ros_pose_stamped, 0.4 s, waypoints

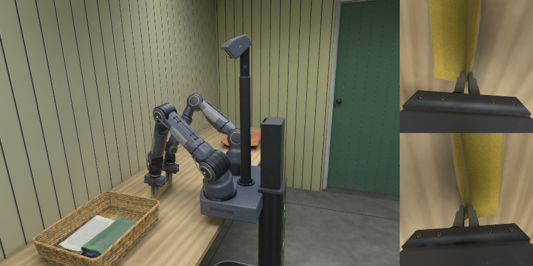R 490 -114 839, 14 1 -99, 99 2 14, 8. L 484 66 839, 14 0 -99, -99 -4 -14, 8. Base. Camera -350 1312 1612, 38 -88 -28, -92 -38 -5
right_pose: {position: {x: 0.4897, y: -0.1144, z: 0.8387}, orientation: {x: 0.697, y: 0.713, z: 0.052, w: 0.047}}
right_gripper: {position: 0.0083}
left_pose: {position: {x: 0.4843, y: 0.0658, z: 0.8388}, orientation: {x: -0.720, y: 0.690, z: -0.050, w: 0.050}}
left_gripper: {position: 0.0077}
base: {forward: 0.0000, left: 0.0000, turn_left: 0.000}

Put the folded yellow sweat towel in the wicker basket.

right_pose: {position: {x: 0.5287, y: -0.1039, z: 0.9868}, orientation: {x: 0.702, y: 0.709, z: 0.046, w: 0.051}}
right_gripper: {position: 0.0044}
left_pose: {position: {x: 0.5275, y: 0.0775, z: 0.9873}, orientation: {x: -0.712, y: 0.699, z: -0.045, w: 0.046}}
left_gripper: {position: 0.0042}
base: {forward: -0.0002, left: 0.0001, turn_left: 0.000}
